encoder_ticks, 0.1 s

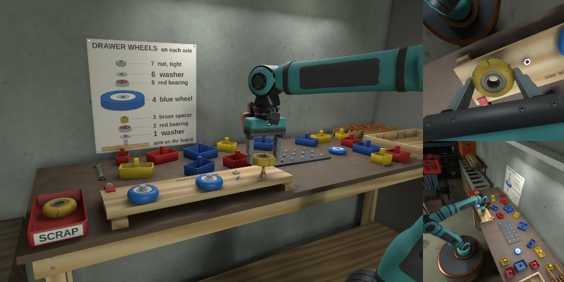R joints -11 -27 123 0 84 30, 377 63 97, 0 0 -100, 31 95 0, 74. Base. Camera -185 670 345, 78 -58 -24, -59 -80 1
1920,1742,3444,2047,3005,2384,74,0,0,2048

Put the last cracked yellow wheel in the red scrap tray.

1853,1761,3393,2047,3038,2451,64,0,0,2048
